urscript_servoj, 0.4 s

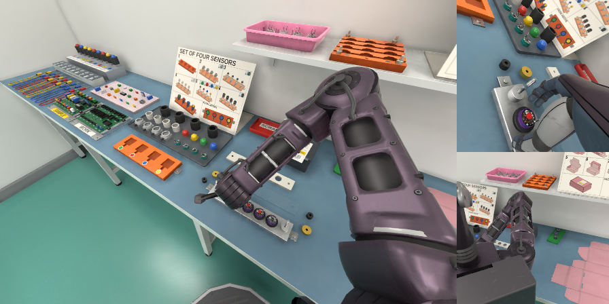R joints 105 25 -133 133 41 -76 132, 415 -73 28, 0 0 -100, 99 -17 0, 51, tips 13 7 104, 20 71 105, 5 71 105, -8 34 55, -19 34 49. Torso joints 596. Base. Head -12 46. Camera 130 -18 518, 68 -14 -72, -21 -98 0
servoj([1.8372, 0.4406, -2.3199, 2.3227, 0.7148, -1.3294, 2.3038])
rq_move(93)
set_thumb([0.013, 0.007, 0.104])
set_index([0.020, 0.071, 0.105])
set_middle([0.005, 0.071, 0.105])
set_ring([-0.008, 0.034, 0.055])
set_little([-0.019, 0.034, 0.049])
set_torso([0.596])
set_base([0.000, 0.000, 0.0000])
set_head([-0.2086, 0.8034])

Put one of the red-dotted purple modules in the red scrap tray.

rq_move(125)
set_thumb([0.013, 0.012, 0.104])
set_index([0.020, 0.066, 0.105])
set_middle([0.005, 0.066, 0.105])
set_little([-0.018, 0.033, 0.049])
set_base([0.000, 0.000, 0.0002])
